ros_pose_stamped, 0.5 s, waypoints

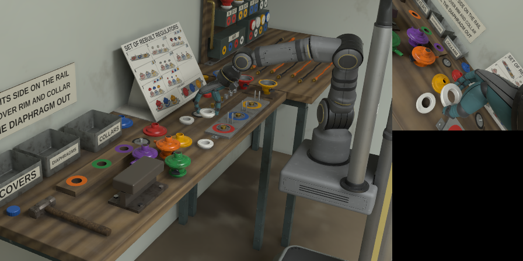R 438 193 123, 0 0 -100, 99 15 0, 47, tips 13 9 105, 20 68 105, 5 68 105. Base. Camera -251 1753 850, 38 -82 -42, -90 -44 4
pose: {position: {x: 0.4379, y: 0.1927, z: 0.1233}, orientation: {x: 0.650, y: 0.760, z: -0.001, w: 0.001}}
gripper: {position: 0.0466}
thumb: {thumb_x: 0.0130, thumb_y: 0.0088, thumb_z: 0.1047}
index: {index_x: 0.0202, index_y: 0.0683, index_z: 0.1052}
middle: {middle_x: 0.0051, middle_y: 0.0676, middle_z: 0.1050}
base: {forward: 0.0000, left: 0.0000, turn_left: 0.000}

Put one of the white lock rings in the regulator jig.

pose: {position: {x: 0.4379, y: 0.1924, z: 0.1234}, orientation: {x: 0.650, y: 0.760, z: -0.001, w: 0.002}}
gripper: {position: 0.0319}
thumb: {thumb_x: 0.0140, thumb_y: 0.0277, thumb_z: 0.1025}
index: {index_x: 0.0190, index_y: 0.0576, index_z: 0.1042}
middle: {middle_x: 0.0051, middle_y: 0.0593, middle_z: 0.1032}
base: {forward: -0.0066, left: -0.1057, turn_left: 0.002}
